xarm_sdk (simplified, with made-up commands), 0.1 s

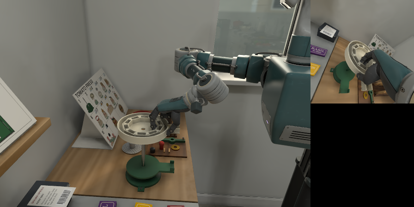R 424 63 224, 21 -4 -98, 97 -10 21, 32, tips 15 26 124, 23 73 126, 6 73 126, -10 42 56, -22 41 51. Base. Camera 292 682 609, 23 -88 -42, -97 -26 2
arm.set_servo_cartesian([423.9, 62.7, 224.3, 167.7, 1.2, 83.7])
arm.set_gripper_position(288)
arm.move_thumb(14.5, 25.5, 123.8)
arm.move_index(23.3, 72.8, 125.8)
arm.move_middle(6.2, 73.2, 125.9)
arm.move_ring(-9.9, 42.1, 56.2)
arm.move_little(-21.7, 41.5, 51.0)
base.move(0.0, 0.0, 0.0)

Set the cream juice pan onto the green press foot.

arm.set_servo_cartesian([423.7, 63.0, 213.0, 167.0, 1.7, 83.4])
arm.set_gripper_position(158)
arm.move_thumb(20.5, 66.8, 104.0)
arm.move_index(20.7, 46.5, 117.4)
arm.move_middle(5.4, 49.7, 116.0)
arm.move_ring(-10.0, 42.4, 56.1)
arm.move_little(-21.3, 41.5, 51.0)
base.move(-0.2, -0.2, 0.0)
